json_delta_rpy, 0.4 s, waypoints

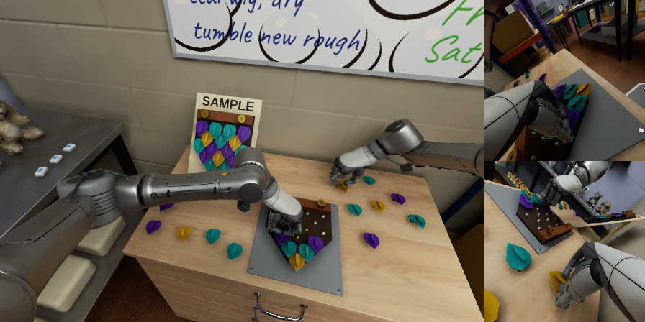R 696 -280 20, 5 5 -100, -14 99 5, 4, tips 17 36 122, 19 66 123, 7 47 80, -11 44 71. L 484 -71 33, -9 4 -100, 13 99 3, 0, tips 18 -41 122, 19 -60 123, 7 -49 67, -12 -47 60. Base. Camera 138 6 636, 72 7 -69, 9 -100 0

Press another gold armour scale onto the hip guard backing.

{"right": {"position": {"x": -0.3, "y": 0.1, "z": -0.5}, "grip": 0.05, "thumb": {"thumb_x": 0.1, "thumb_y": -0.6, "thumb_z": 0.3}, "index": {"index_x": 0.5, "index_y": -0.8, "index_z": -0.2}, "middle": {"middle_x": -0.3, "middle_y": 0.4, "middle_z": -0.5}, "ring": {"ring_x": 0.0, "ring_y": 0.0, "ring_z": 0.1}}, "left": {"position": {"x": 1.7, "y": 0.2, "z": -10.4}, "rotation": {"roll": 0.2, "pitch": 0.0, "yaw": 0.0}, "thumb": {"thumb_x": 2.0, "thumb_y": -24.1, "thumb_z": -12.3}, "index": {"index_x": 5.0, "index_y": 21.1, "index_z": -13.1}, "middle": {"middle_x": 0.0, "middle_y": -0.3, "middle_z": 0.2}, "ring": {"ring_x": 0.0, "ring_y": -0.1, "ring_z": 0.0}}, "base": {"forward": 0.1, "left": -0.1, "turn_left": 0.0}}
